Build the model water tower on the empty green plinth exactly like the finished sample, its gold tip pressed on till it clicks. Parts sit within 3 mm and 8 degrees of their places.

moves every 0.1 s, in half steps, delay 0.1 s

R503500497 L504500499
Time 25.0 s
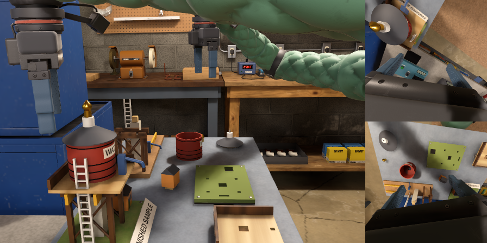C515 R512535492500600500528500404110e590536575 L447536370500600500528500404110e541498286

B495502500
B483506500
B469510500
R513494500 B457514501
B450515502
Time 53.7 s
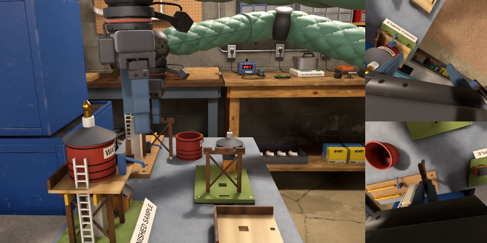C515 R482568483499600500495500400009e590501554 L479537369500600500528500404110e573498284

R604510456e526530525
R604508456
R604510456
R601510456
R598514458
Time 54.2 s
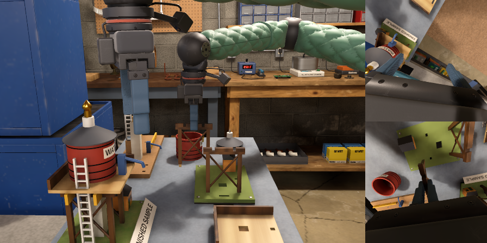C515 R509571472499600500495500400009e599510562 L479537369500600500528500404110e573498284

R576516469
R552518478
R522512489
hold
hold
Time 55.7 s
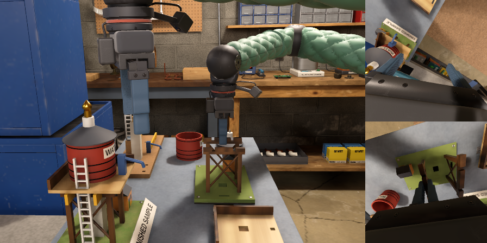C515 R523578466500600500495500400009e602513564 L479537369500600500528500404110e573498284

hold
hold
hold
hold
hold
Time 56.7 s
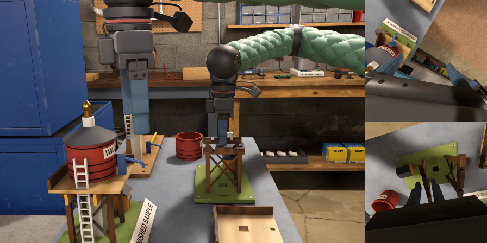C515 R523578466500600500495500400021e602513564 L479537369500600500528500404110e573498284

R502500499
hold
hold
hold
hold
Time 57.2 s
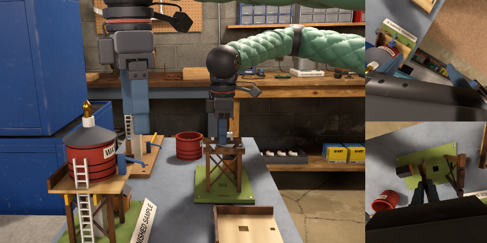C515 R522578466500600500495500400012e602513564 L479537369500600500528500404110e573498284

hold
R503500500500500500514
hold
hold
R503500497
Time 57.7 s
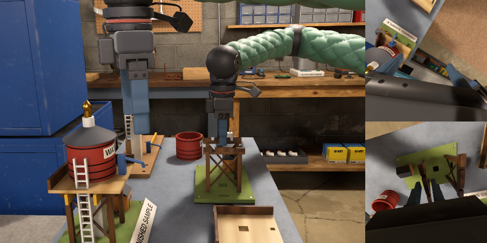C515 R522578466500600500495500400026e602513564 L479537369500600500528500404110e573498284

hold
hold
hold
R501478502e495494497
R496456508501496502500e499492498
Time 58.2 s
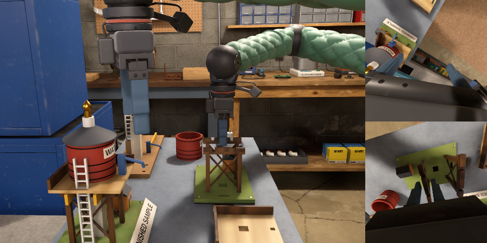C515 R522577466500600500495500400026e602514564 L479537369500600500528500404110e573498284

R484448528501484502500e503494500
R471452547500474500500e505502503
R463478559500468500500
R460508564500466500500
R456522567500464500500
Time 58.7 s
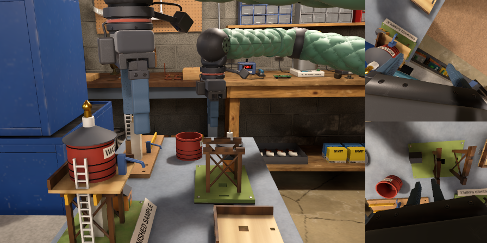C515 R514569479500600499519499402026e606518566 L479537369500600500528500404110e573498285

R456522567503464500500
R458520566503464500500
R460520564501464502500
R459522567501464502500
R458520568501464502500
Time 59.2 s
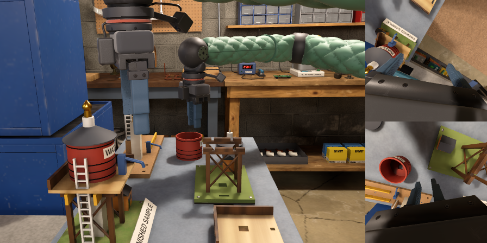C515 R502575497500600500551500414026e607521568 L479537369500600500528500404110e573498284

R458520566500464500500e486492493
R458520566500464500500e482492491
R458520566501464502500
R458520566501464502500
R458522566501464502500
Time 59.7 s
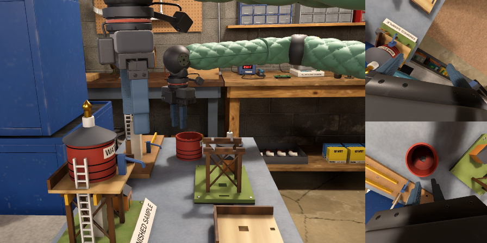C515 R490581515500600499577499436026e606522567 L479537369500600500528500404110e573498284

R458522566501464502500
R458524566501464502500
R456528567501462502500
R459534567501464502500
R459538567501464502500e454482473
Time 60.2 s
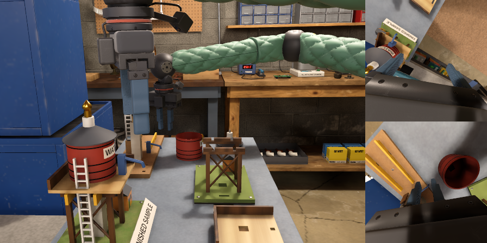C515 R478588534500600500594500465026e601518564 L479537369500600500528500404110e573498284

R456544567501464502500e448482468
R458546563501464502500e442484465
R468542552501470502500e444478463
R478538539500480500500e450480464
R490528519501490502500e459486472
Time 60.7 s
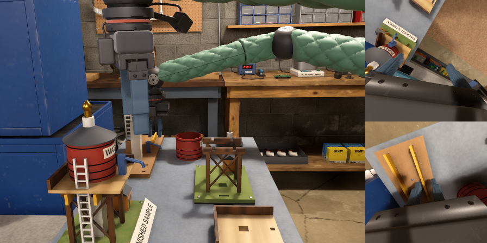C515 R467600549500600500600500493026e591514558 L479537369500600500528500404110e573498284

R499524506501496502500
R504514499
R504504499
hold
hold
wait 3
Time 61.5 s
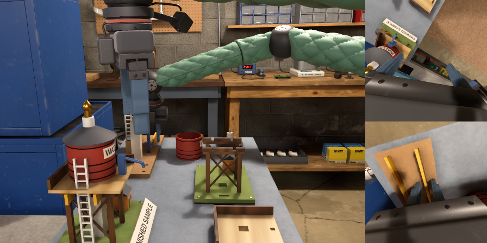C515 R467604550500600500600500495026e590514557 L479537369500600500528500404110e573498284

R504496499
hold
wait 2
R503498500500500500474
hold
R504498499
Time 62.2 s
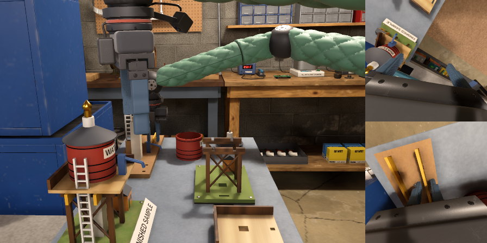C515 R467603550500600500600500495005e590514557 L479537369500600500528500404110e573498284

hold
hold
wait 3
R504474499
R506446495
R515420477
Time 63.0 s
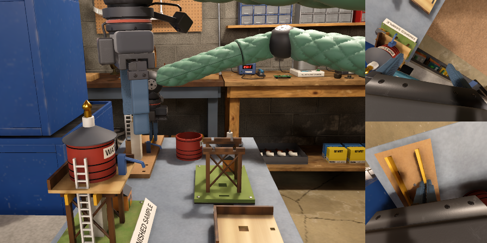C515 R467600550500600500600500495005e592513558 L479537369500600500528500404110e573498284

R526412456
R539428431
R550454415
R553470407
R555476403e505502503
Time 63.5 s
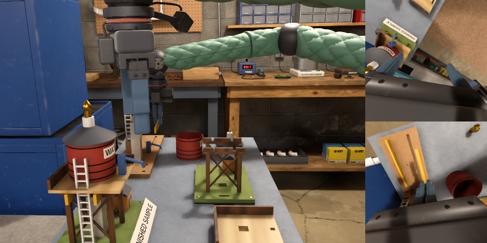C515 R475582534499600500600501495005e600513563 L479537369500600500528500404110e573498284

R557478399
R555476400
R555476400
R555476400
R555476400
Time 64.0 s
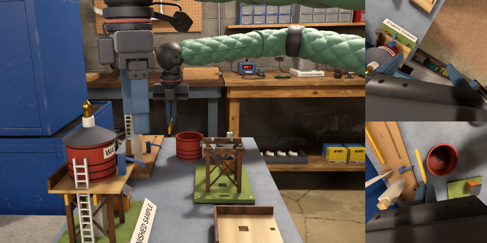C515 R489576507499600501600501495005e603513564 L479537369500600500528500404110e573498284

R555476400e480476485
R555476400
R554478402
R554476399
R554480402
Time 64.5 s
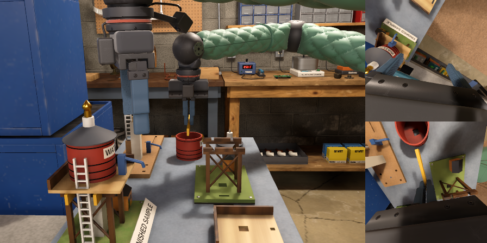C515 R503569481499600501600501495005e600506561 L479537369500600500528500404110e573498284

R552492403e467454470
R552506408e462462466
R542516424
R526516450
R515512475
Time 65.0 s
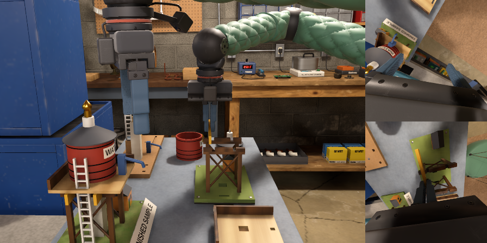C515 R515569458500600500600500495005e593497555 L479537369500600500528500404110e573498285

R506504492
hold
hold
hold
hold
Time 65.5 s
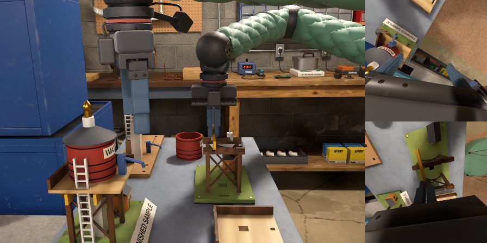C515 R516570456500600500600500495005e593497555 L479537369500600500528500404110e573498284

hold
R502502499
hold
hold
hold
R503506500
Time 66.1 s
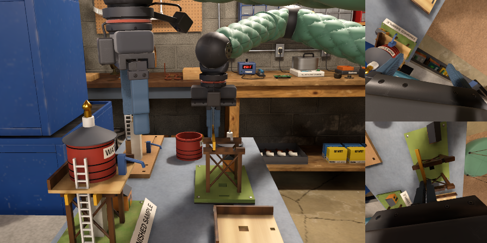C515 R515570456500600500600500495005e593497555 L479537369500600500528500404110e573498284

R503512500
R502516499
R503518497
R503518497
R504516499
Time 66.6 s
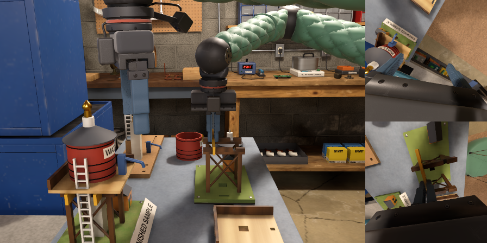C515 R515574456500600500600500495005e592498554 L479537369500600500528500404110e573498284

R503510500
hold
hold
R502500499500500500517
hold
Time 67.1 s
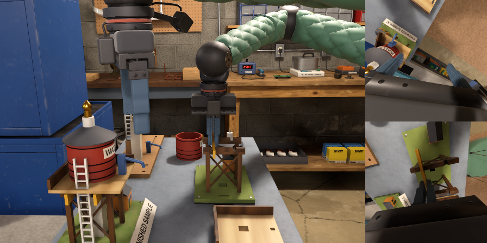C515 R515576456500600500600500495010e592498554 L479537369500600500528500404110e573498284

hold
hold
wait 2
R500476503
R493454514
R475454542
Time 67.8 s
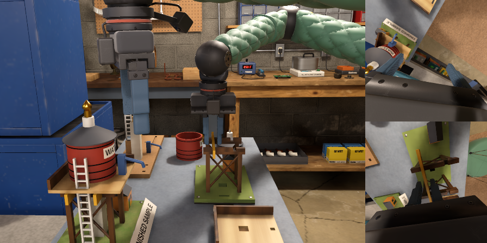C515 R515572457500600500600500495022e593497555 L479537369500600500528500404110e573498284

R456466570500500500504e510520512
R445486584
R440498591
R440504591
R441504589
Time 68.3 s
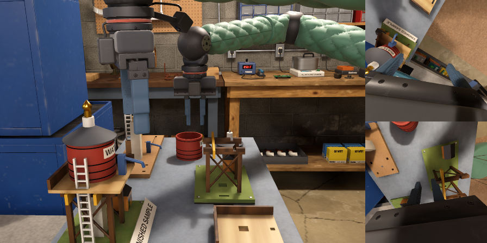C515 R501567478500600499600500495026e598504560 L479537369500600500528500404110e573498284

R441502589
R440504591e486502493
R438506592e481500490
R440506591
R438504592
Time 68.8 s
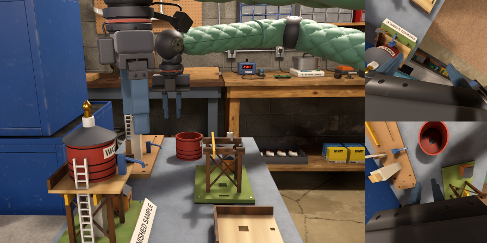C515 R484568502501600499600499495026e597506560 L479537369500600500528500404110e573497284

R440504591
R441504592
R443506588
R443518585
R447534577
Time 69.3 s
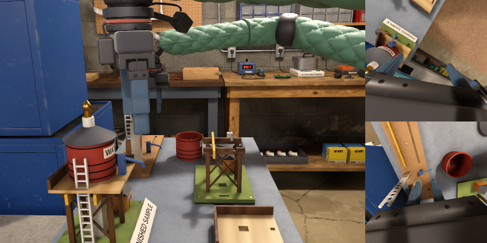C515 R467570528501600499600499495026e591503555 L479537369500600500528500404110e573497284

R456560567
R463580556e445522465
R467594551
R468594547e433522454
R472582541e435514450
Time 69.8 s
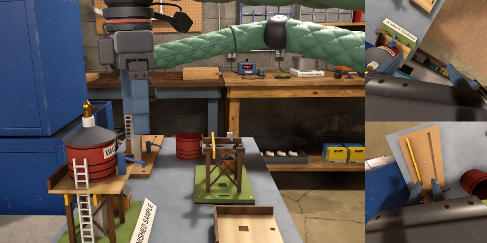C515 R456589545501600500600499495026e580507548 L479537369500600500528500404110e573498284

R478566533e438512450
R490546516e451510460
R498530504e466506468
R504516499e473506476
hold
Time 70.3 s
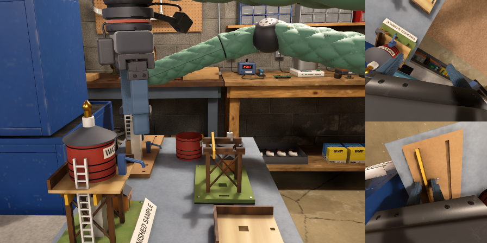C515 R452604551500600500600500495026e573508543 L479537369500600500528500404110e573498284

hold
hold
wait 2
R504496499
hold
hold
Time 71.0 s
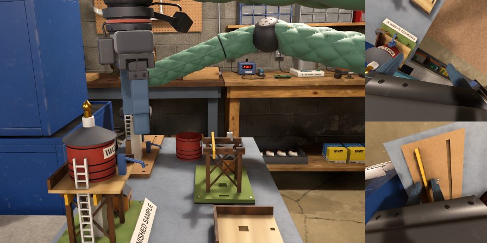C515 R452604551500600500600500495026e573507543 L479537369500600500528500404110e573498284

hold
R504498499500500500474
hold
hold
hold
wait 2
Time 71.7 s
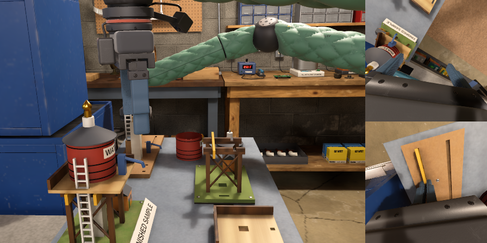C515 R452604551500600500600500495005e573507543 L479537369500600500528500404110e573498284

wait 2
R504474499
R504448499
R506418498
R506400498
R507390496
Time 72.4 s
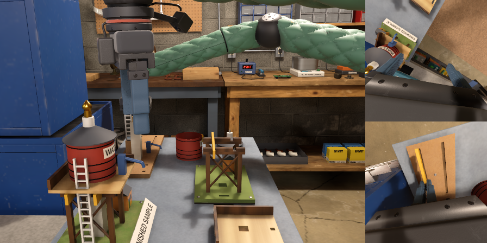C515 R452588550500600500600500495005e577502545 L479537369500600500528500404110e573498284

R508390494
R509392492
R512390490
R520394481
R527400470
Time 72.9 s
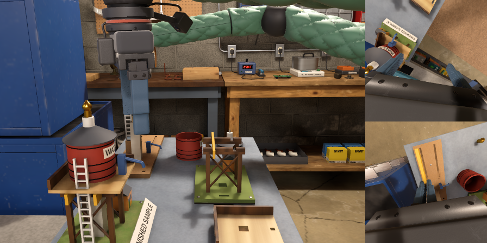C515 R454559548500600500600500495005e582493546 L479537369500600500528500404110e573498284

R537414457e513466494
R550432444e520470502
R562472431e527486514
R566508423
R569526420
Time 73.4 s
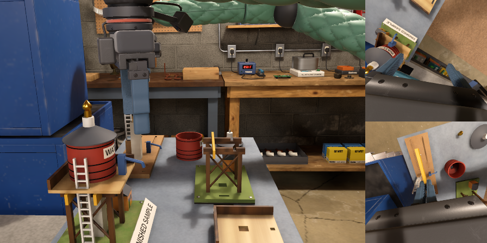C515 R467546532500600500600500495005e594488552 L479537369500600500528500404110e573497284

R571528416
R571526416
R572526415
R571524416
R571526416
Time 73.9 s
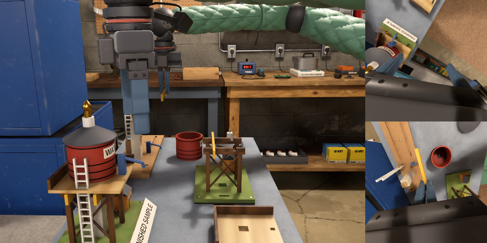C515 R485553509500600500600500495005e603494559 L479537369500600500528500404110e573498284

R569526417
R571526416
R569524417
R571524416
R571526416
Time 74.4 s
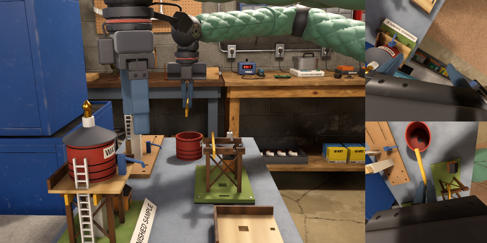C515 R503560487500600500600500495005e606496562 L479537369500600500528500404110e573498284

R568526419
R571526416
R569524417
R569526420e477474478
R564526424e473476476
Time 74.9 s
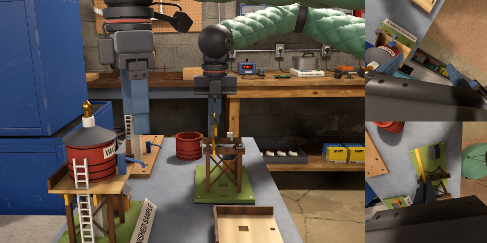C515 R521567465500600500600500495005e603491559 L479537369500600500528500404110e573498284

R551522440
R535514458
R518508478
R509502492
hold
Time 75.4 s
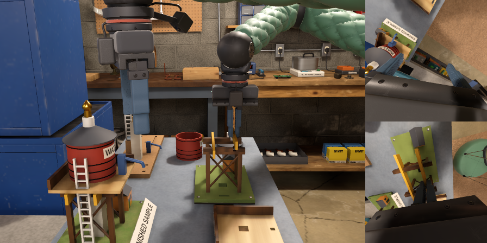C515 R529570455500600500600500495005e600488556 L479537369500600500528500404110e573498285

hold
R502500499
hold
R502502499
R500502500
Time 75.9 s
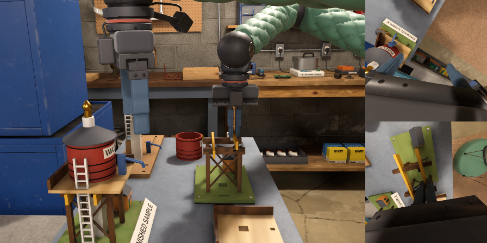C515 R529570455500600500600500495005e600488556 L479537369500600500528500404110e573498284

hold
hold
hold
R503506497
R502512499
R503518500
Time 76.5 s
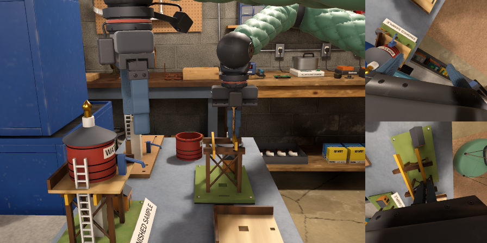C515 R528571455500600500600500495005e600488555 L479537369500600500528500404110e573498285

R503518500
R504518499
R504516499
R503510500
hold
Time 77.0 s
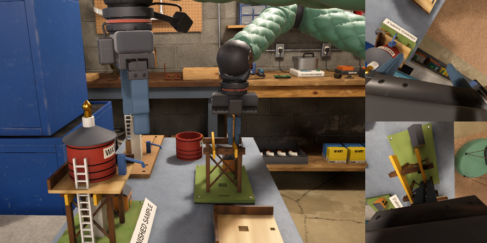C515 R528576455500600500600500495005e599489555 L479537369500600500528500404110e573498285

hold
R503500497
hold
hold
hold
R504500499
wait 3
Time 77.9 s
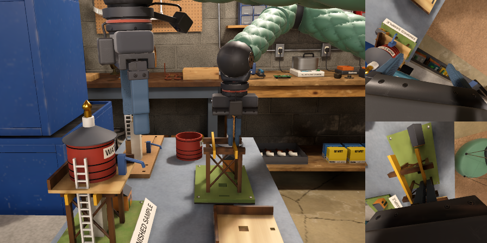C515 R528576455500600500600500495005e599489555 L479537369500600500528500404110e573498285

R503500500500500500517
hold
hold
R503500497
hold
hold
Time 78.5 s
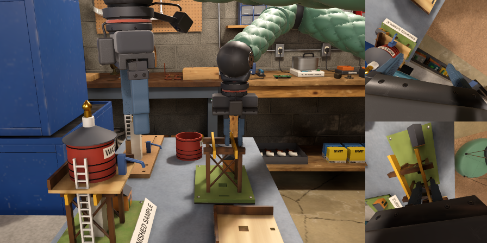C515 R529576455500600500600500495022e599489555 L479537369500600500528500404110e573498285

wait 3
R503500500
hold
R503500500
hold
hold
R498478504500504500500
R489458509500508500500
R472456523500520500500
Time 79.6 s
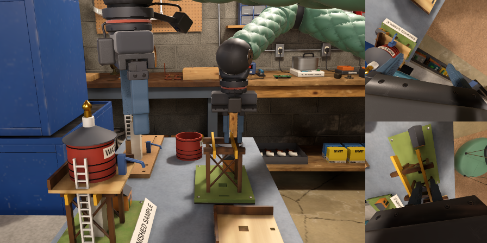C515 R527572456500600500600500492022e600488556 L479537369500600500528500404110e573498285

R454464535500530500516
R446478542500534500500
R443488541501536502500
R442492543501538502500
R446492542500538500500
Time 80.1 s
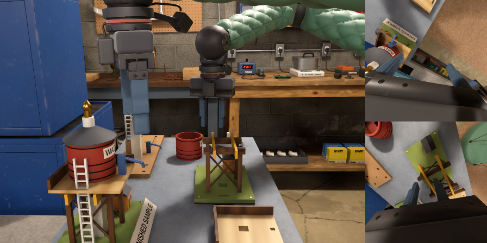C515 R513566467500600500592500461038e601486555 L479537369500600500528500404110e573498285

R445492543500538500500
R445492543501536502500
R446492542501536502500
R445492543501538502500
R446492542500536500500
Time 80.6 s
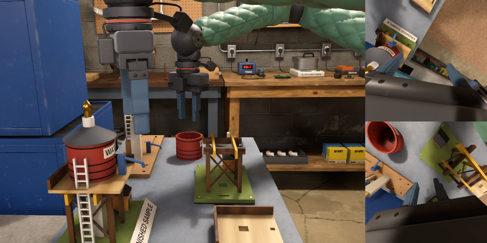C515 R497564479500600499573500432038e598483552 L479537369500600500528500404110e573498284

R446492542500536500500
R445492543501536502500
R445492543501536502500
R446492542500536500500
R445492543501538502500
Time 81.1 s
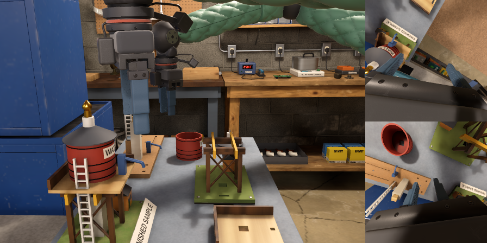C515 R481562491501600499546499411038e593480547 L479537369500600500528500404110e573498284

R445492540501536502500
R443492541501538502500
R446494542500536500500
R446496542501536502500
R445506543501538502500
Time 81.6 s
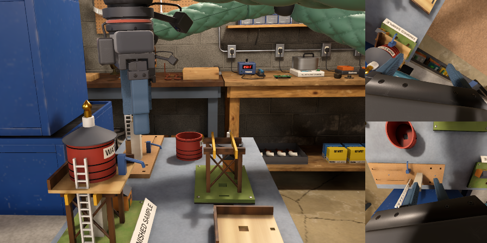C515 R465560503500600499513499401038e585478540 L479537369500600500528500404110e573498284

R449520539501534502500
R469540525500522500500
R488552510500510500500
R500546503
R503530500
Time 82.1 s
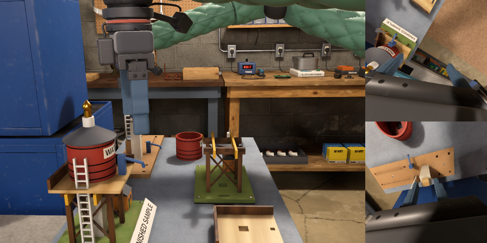C515 R457570509501600499495500400038e578481536 L479537369500600500528500404110e573498284

R504516499
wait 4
R504498499
hold
hold
R504498499500500500462
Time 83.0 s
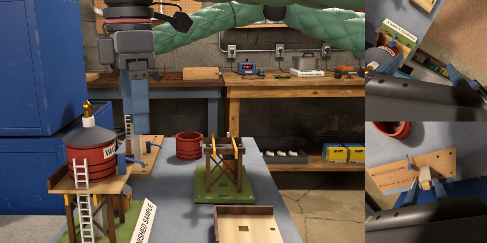C515 R457572509500600500495500400038e577482536 L479537369500600500528500404110e573498284

hold
hold
hold
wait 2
R504474499
R507450496
